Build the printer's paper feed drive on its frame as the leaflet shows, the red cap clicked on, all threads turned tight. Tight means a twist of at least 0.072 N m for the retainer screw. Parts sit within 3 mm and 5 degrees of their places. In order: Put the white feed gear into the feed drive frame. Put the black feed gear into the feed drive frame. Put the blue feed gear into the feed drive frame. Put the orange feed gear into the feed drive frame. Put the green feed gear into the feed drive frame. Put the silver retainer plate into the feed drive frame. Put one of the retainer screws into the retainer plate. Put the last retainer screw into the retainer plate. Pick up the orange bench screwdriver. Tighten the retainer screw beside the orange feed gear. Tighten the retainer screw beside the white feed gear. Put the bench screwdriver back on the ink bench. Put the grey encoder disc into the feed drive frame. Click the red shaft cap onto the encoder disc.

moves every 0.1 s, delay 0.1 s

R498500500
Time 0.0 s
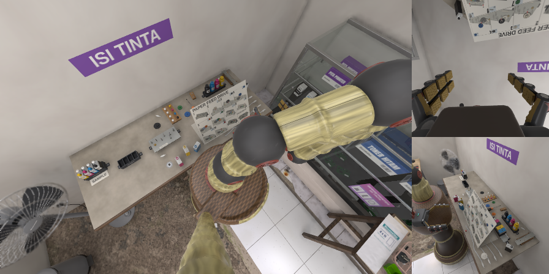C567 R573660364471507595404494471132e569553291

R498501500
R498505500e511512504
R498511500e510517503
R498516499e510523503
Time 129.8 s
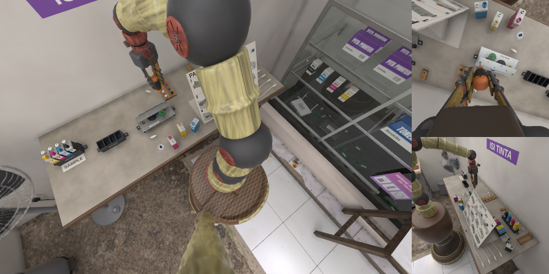C567 R437639380500600500446500416031e496532304

hold
R499499500500500500500
R499496500500495500500
R499495500500475499500
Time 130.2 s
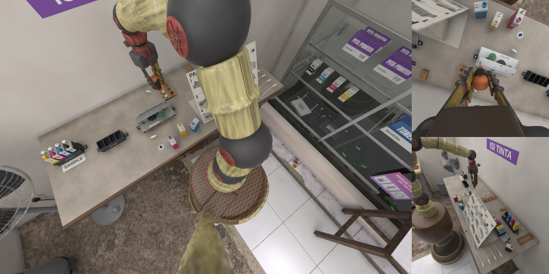C567 R437639379500600500448500415031e496532303

R498498500500453499500
R498500499500441499500
R498501500499439500500
R498500500499439500500
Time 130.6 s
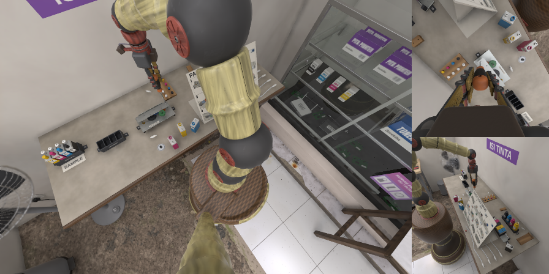C567 R437638379500600500519500402031e496532303

R498500500499438500500
R498500500500438500500
R499501500500439500500
R499501500500439499500
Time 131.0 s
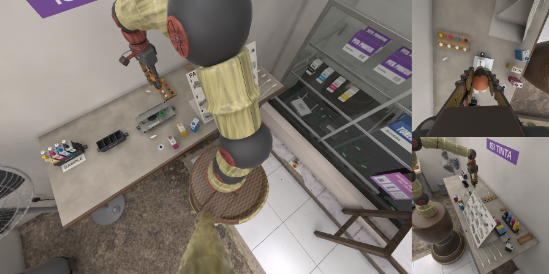C567 R437638379500600500587500451031e496532303

R498501500500438499500
R498500500500438499500
R498500500500439500500
R498500500499439500500
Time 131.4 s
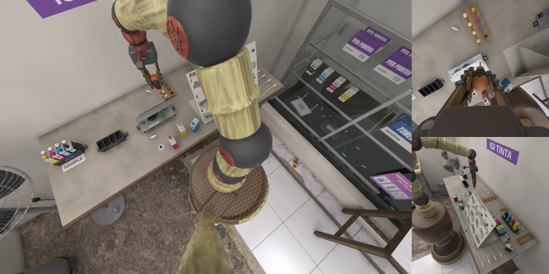C567 R437638379500600500597500525031e496532303

R499501500499438499500
R499501500500438499500
R498501500500439500500
R498500500500439500500
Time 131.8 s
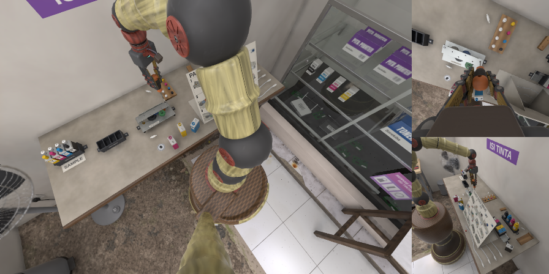C567 R438638379500600500533500594031e496532303

R498501500500438500500
R498501500500438500500
R498501500500439499500
R498500500500439499500
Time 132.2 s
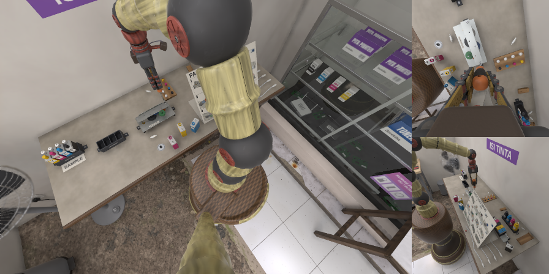C567 R437638380500600500449500586031e496532303

R498501500500442500500
R498504500500462500500
R499507500500489500500
R498506500500522500500
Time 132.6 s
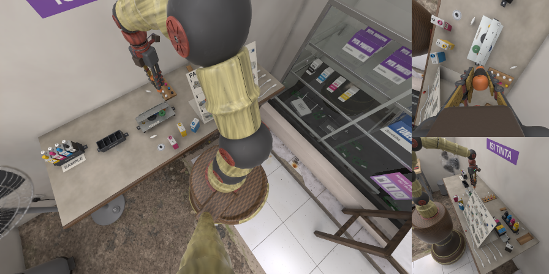C567 R437639380500600500412500548031e496532304

R498503500500547500500
R498503499500559500500
R498503500500562500500
R498503500500563500500
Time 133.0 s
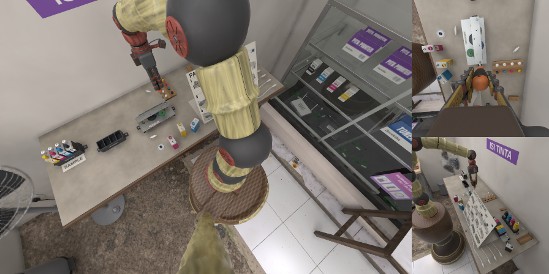C567 R437640380500600501467500594031e496532304

R498503500500563501500
R499503499500563501500
R499503499500563501500
R498503499500563500500
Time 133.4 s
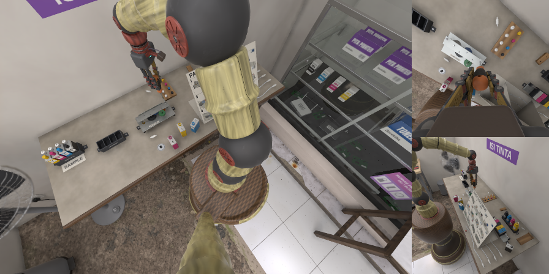C567 R437640380500600500551500586031e496532304

R498503500500563500500
R498503500500562500500
R498503500501562501500
R498503499501563500500
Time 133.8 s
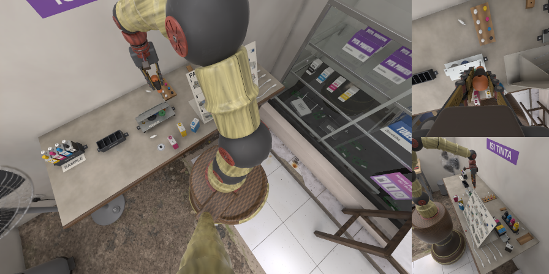C567 R437640380500600500596500527031e495532304

R498503499501563500500
R498503500500563501500
R499503500500563501500
R498503500501563500500
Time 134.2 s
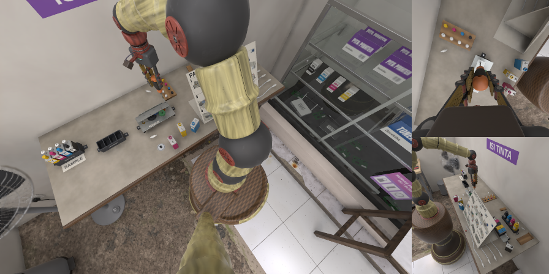C567 R437640380500600500582500443031e496532304

R498503499501563500500
R498503499501563500500
R499503500500563500500
R499503500500563500500
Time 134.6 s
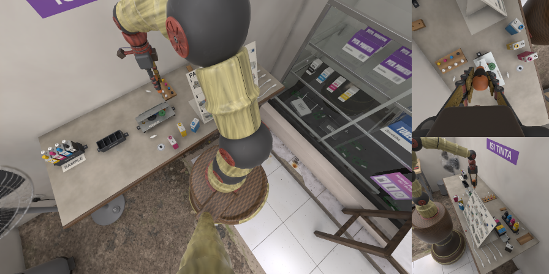C567 R437640380500600500498500400031e496532304

R498503500500559500500
R498503499500538500500
R498503499500516500500
hold
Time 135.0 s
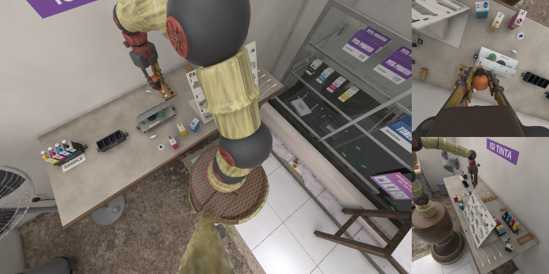C567 R437640380500600500445500416031e496532304

hold
R498499500500499500500
R498496500500495500500
R499496500500475499500
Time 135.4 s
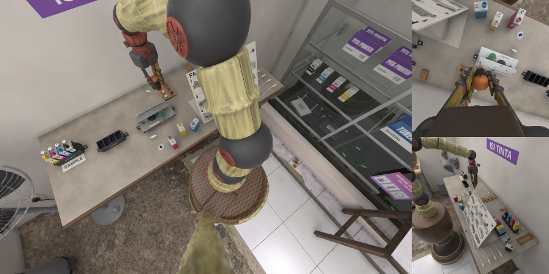C567 R437639379500600500448500415031e496532303

R499498499500453499500
R498500499499441499500
R498500500499439500500
R498500501499439500500
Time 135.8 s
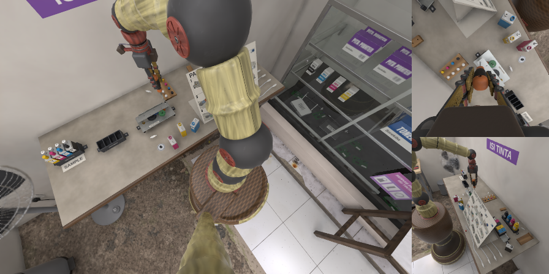C567 R437638379500600500519500402031e496532303

R499500500500439500500
R498501500500438500500
R498501500500438500500
R498501500500438499500
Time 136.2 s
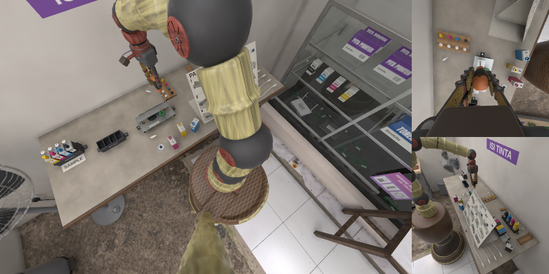C567 R437638380500600500587500451031e496532303

R499500500500439499500
R499500500500439499500
R498500500499439500500
R498501500499438500500
